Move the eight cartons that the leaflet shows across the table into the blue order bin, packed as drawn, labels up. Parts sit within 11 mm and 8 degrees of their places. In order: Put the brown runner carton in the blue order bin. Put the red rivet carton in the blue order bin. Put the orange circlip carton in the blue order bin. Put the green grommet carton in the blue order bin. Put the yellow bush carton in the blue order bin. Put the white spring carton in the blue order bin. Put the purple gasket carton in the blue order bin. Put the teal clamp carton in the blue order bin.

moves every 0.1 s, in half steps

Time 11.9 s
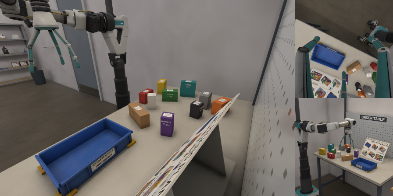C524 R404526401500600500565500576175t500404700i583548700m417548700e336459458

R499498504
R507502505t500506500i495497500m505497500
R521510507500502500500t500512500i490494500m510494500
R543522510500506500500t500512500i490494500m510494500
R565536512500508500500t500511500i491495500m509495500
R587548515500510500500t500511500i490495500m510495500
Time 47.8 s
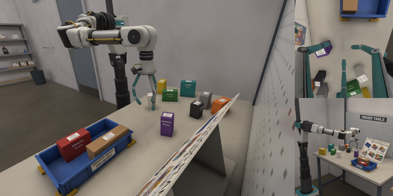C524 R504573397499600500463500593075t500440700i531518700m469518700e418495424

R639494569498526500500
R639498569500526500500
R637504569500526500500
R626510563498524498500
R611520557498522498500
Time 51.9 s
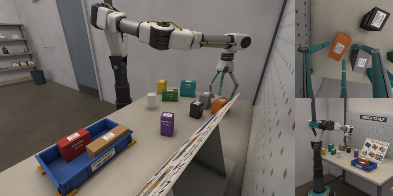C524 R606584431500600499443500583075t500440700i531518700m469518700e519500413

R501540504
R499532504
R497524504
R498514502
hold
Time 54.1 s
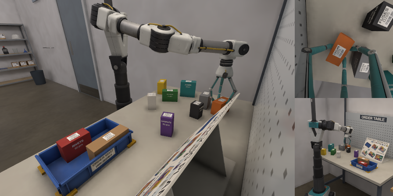C524 R606590431500600499443500583052t500453700i521514701m479514701e519503415

Rt500521497i492491498m508491498
Ri496491499m503492499
Rt500520497i497491499m502491499
Rt500520497i498491499m501491499
hold
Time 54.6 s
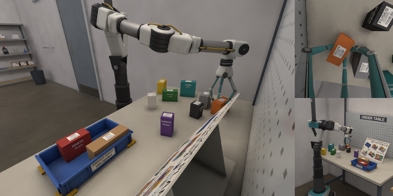C524 R606590431500600499444500583050t500455700i520515702m481515702e519503415

hold
R499484504
R497466504500498498500
R494438501500494498500
R484412498500488498500
R467392493500478500500
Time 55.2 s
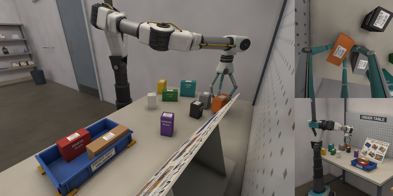C524 R605583431500600500441501581051t500455700i520516702m480516702e518501412

R449384486500470500500
R436396480500466502500
R428414479500468502500
R436438482500474502500
R449458486500480502500
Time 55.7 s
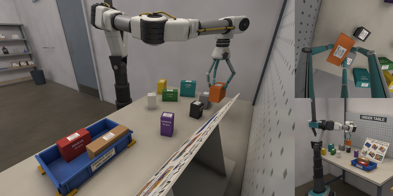C524 R594565427501600499426501567051t500455700i520516702m480516702e509494398

R469474493
R484486498500494500500
hold
hold
hold
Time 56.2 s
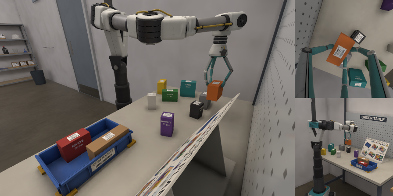C524 R591562425500600500423501563051t500455700i520516702m480516702e506493395

R486484498500494500500
R471472494500488500500
R444466484500478500500
R415466473500472500500
R388474463500464500500
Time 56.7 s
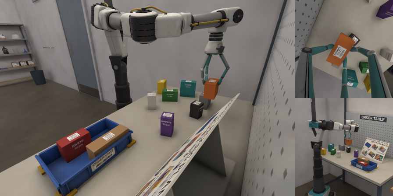C524 R582558422501600500416501554051t500455700i520516702m480516702e501492390

R369482456500458502500
R357488455500454502500
R353492454500452502500
R353496454500452502500
R353498454500452502500
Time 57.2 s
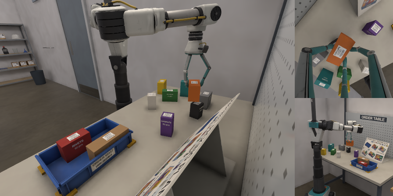C524 R554557412501600499403501525051t500455700i520516702m480516702e477489376

R355500454500454502500
R355502454500454502500
R355502454500454502500
R355502452500452502500
R355502452500452502500
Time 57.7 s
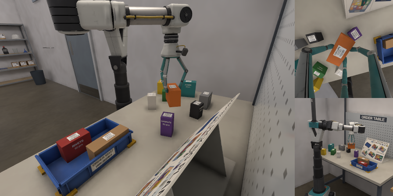C524 R526558402500600499400500493051t500455700i520516702m480516702e447483368

R355502454500452502500
R355504454500454502500
R355502454502454502500
R353502454502454502500
R355502452500452502500e346420554
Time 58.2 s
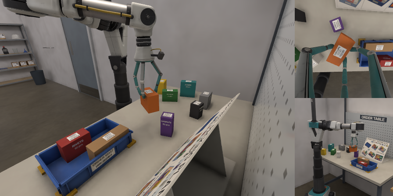C524 R497560392500600499408499461051t500455700i520516702m480516702e416469371

R355504452500452502500
R355506452500452500500
R355506454500454500500
R357508455500454502500e386436584
R367508458500456502500
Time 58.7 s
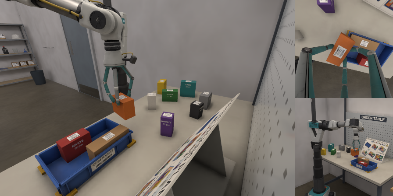C524 R469562381499600498425498434051t500455700i520516702m480516702e390454385

R382510464500460502500
R409512472500470502500
R436512480500478502500
R465508489
R484504496
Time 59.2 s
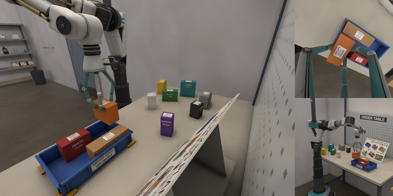C524 R453564376499600498438498421051t500455700i520516702m480516702e379448396

R496500499500498500500
hold
hold
hold
R501500506500498502500
R503504509498498502500
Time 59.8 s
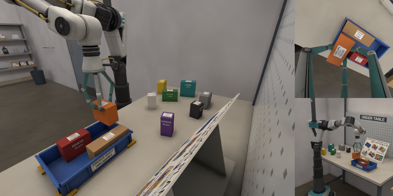C524 R453565376499600498439498421051t500455700i520516702m480516702e378448396

R503512509
R501518506498498502500
R501530504
R499542504e515522480
R501556504
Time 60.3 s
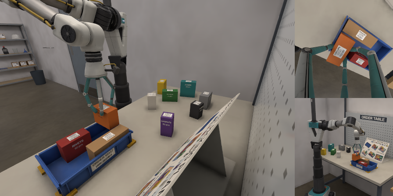C524 R453571377498600497440496420051t500455700i520516702m480516702e381449393

R502564502
R502566502
R502562502
R501554504
R501546504
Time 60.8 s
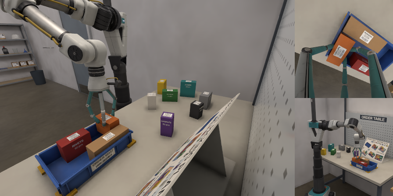C524 R453584377498600497440496420051t500455700i520516702m480516702e386454388

R499534504
R499524504
hold
hold
hold
hold
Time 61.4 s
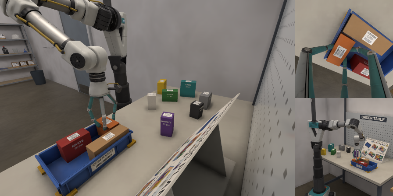C524 R453589377498600497440496420051t500456699i519516702m480516702e389456385

hold
R502498502
hold
R503500505
hold
hold
R502498502
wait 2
Rt500479500i513508500m487508500
Ri514508501m486508501
Rt500479500i515509501m485509501
R501500504t500491499i513506499m487507499
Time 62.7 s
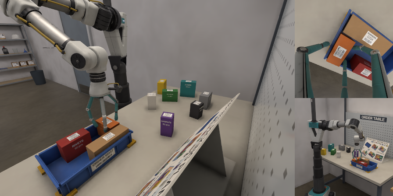C524 R453589377498600497440496420084t500436699i532524702m467524703e389456385

Rt500501500i507501498m493501498
Rt500505500i504498498m497498498
R500498502i500497498m501496498
Rt500503500i499497499
hold
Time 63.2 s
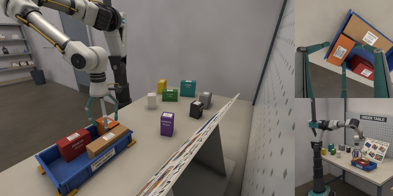C524 R453589377498600497440496420087t500439699i538522700m462523700e389456385

Ri500499500
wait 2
R502482502e489500506
R503464505e482494513
R513436510e475488521
R525418520500496500500e479482519
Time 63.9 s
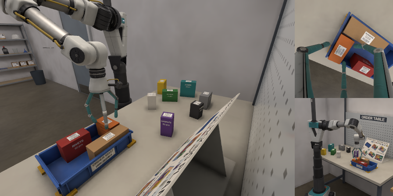C524 R454583377498600497440496420087t500439699i539522700m462523700e387455387

R555414536500492500500e497496504
R583424555500488500500
R605444570502486500500
R616460578502484500500
R619476584502484500500
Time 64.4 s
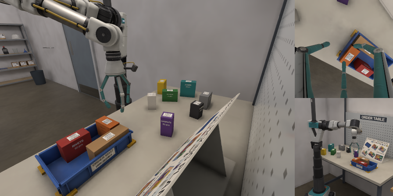C524 R471571388498600497447497415087t500439699i539522700m462523700e392457383

R620488591502484500500
R617496596500484500500
R615502600500484500500
R612504602500484498500
R608508603502484498500
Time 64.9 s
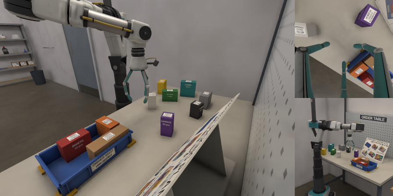C524 R494570407498600498457497410087t500439699i539522700m462523700e417471371

R605510607502484498500
R601512610502484500500e653572488
R598510614500484498500
R594510617500484498500
R590510618500484498500
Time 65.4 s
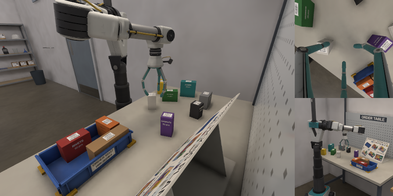C524 R514573429499600499467498406087t500439699i539522700m462523700e449486369

R587512622500484498500
R585512624500484498500
R581514625500484498500e639548555
R576516627502484498500e634540564
R572516626502486498500
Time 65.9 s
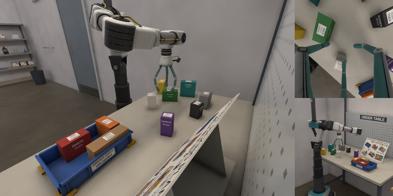C524 R531576453499600499477499403087t500439699i539522700m462523700e480498379

R563516619502486498500
R553518605500488498500
R538518583500490498500
R526518558500492498500
R515512535
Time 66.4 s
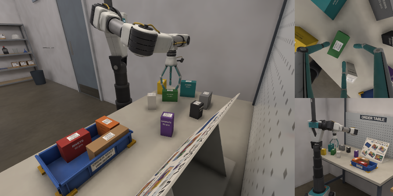C524 R541580471500600499485499401087t500439699i539522700m462523700e499504393

hold
hold
hold
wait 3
R496498501
hold
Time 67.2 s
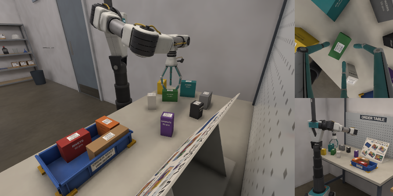C524 R541581472500600500485500401087t500439699i539522700m462523700e500505394

hold
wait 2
R497508504
R495520505
R495534505
R495542503
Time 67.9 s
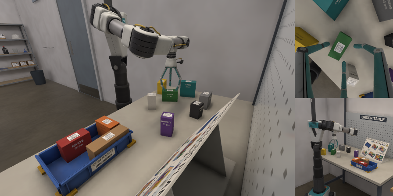C524 R540584472500600500485500401087t500439699i539522700m462523700e499506394

R498540502
R498534502
hold
hold
hold
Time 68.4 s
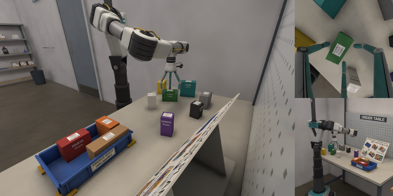C524 R540590472500600500485500401087t500439699i539522700m462523700e499509395

hold
Rt500514500i488493500m511493500
Rt500516500i488493501m511493501
Ri488493501m511493501
Rt500508500i489493500m511494500
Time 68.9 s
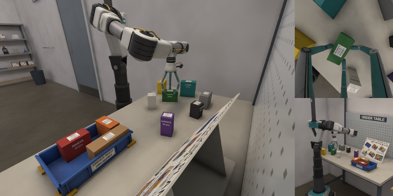C524 R540590472500600500485500401061t500453699i527516701m472516701e499509395

Rt500507500i488493499m512493500
Rt500509500i489492499m511493499
Rt500511500i495493500m504494500
Rt500513499i500494500m499495500
Rt500515498i502495500m496495500
Rt500516497i504495500m495495500
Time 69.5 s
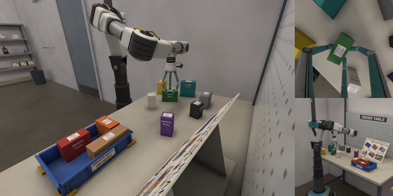C524 R540590472500600500485500401053t500454700i522515702m478515702e499508395

hold
R498500502
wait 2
R498486502
R498468502
R496440497
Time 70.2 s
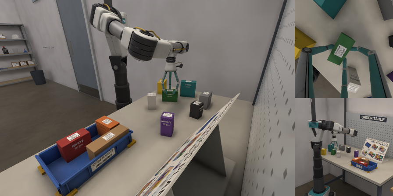C524 R540588472500600500485500401054t500456699i522517702m477517702e499508394

R495416491500502500500
R488398474500504500500
R482392457500508500500
R476402442500508500500
R473420437500508500500
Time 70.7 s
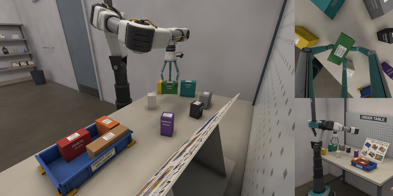C524 R538570466501600500482500402054t500456699i522517702m477517702e495499388

R474442444
R480460457500504502500
R486478474
R492488489500502502500
hold
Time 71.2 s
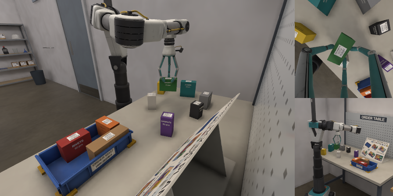C524 R535563457500600500480500402054t500456699i522517702m477517702e488495382

R500496502
hold
R499498504
hold
R498496502
R491486495
R482476483500502500500
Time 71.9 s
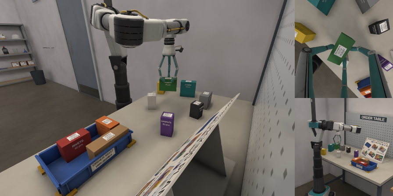C524 R534562456500600500479500402054t500456699i522517702m477517702e488494382

R464468458500506500500
R443470435500508500500
R424474412500510500500
R412482398500510500500
R407488389498512500500
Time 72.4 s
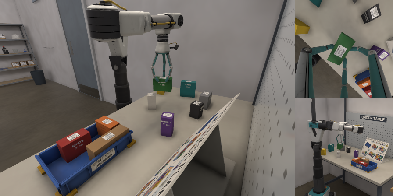C524 R522557441501600500474501404054t500456699i522517702m477517702e470489373

R404494387498512502500
R404496387498512502500
R404498387500512502500
R404500387500512502500
R404502385500512502500
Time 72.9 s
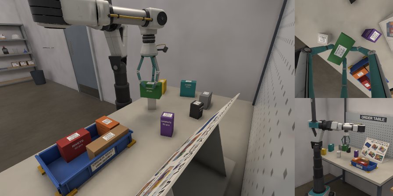C524 R504558417500600500466500406054t500456699i522517702m477517702e434478368

R402502384498512500500
R404502385498512500500e333428546
R404502385498512500500e350434555
R404502385498512500500e366442561
R404504385498512502500e380446561
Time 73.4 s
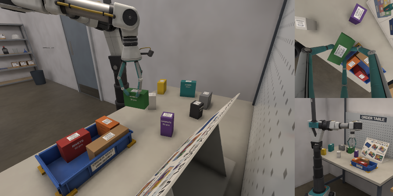C524 R485559394500600499458499409054t500456699i522517702m477517702e403465376

R402504384498512502500e398452562
R402502384498512500500e410460561
R404502385498512500500e421470557
R404502385498510500500
R404504385498510500500
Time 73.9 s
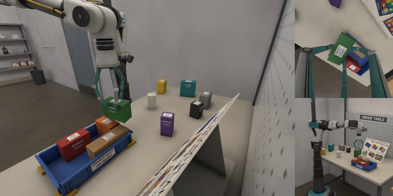C524 R466560370500600499451499413054t500456699i522517702m477517702e385457388

R404504385498512500500
R404504385498512502500e468498528
R404504385498512502500
R404506385498512502500
R406506385498512500500
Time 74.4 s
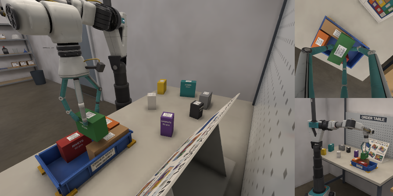C524 R447562346499600498444498417054t500456699i522517702m477517702e378455394

R408508387498512500500
R415508394498510500500e503526490
R425510408498510500500
R442512429
R459514451498506502500
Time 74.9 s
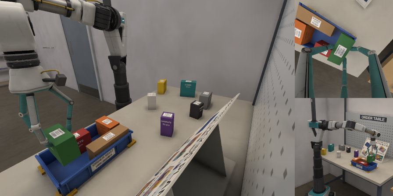C524 R431565327500600498439499421054t500456699i522517702m477517702e378458393

R478508472
hold
hold
hold
hold
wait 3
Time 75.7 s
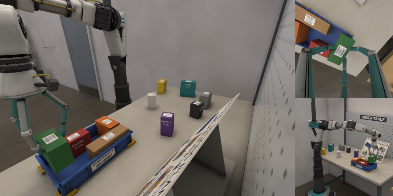C524 R429566324499600498438497422054t500456699i522517702m477517702e379459392

R503496505
hold
hold
hold
R502500502500498500500
R502506500
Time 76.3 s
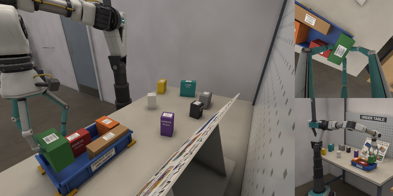C524 R429566324499600498438497421054t500456699i522517702m477517702e379459392

R502516500
R502526500
R502540502
R502554502
R501566504
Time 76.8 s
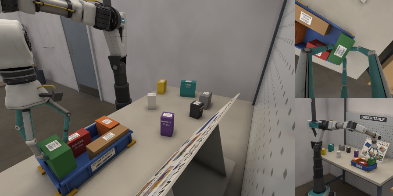C524 R430574324499600498439498421054t500456699i522517702m477517702e380461391

R502574502498500502500e524538475
R502570502
R502560502
R501544504
R501532504
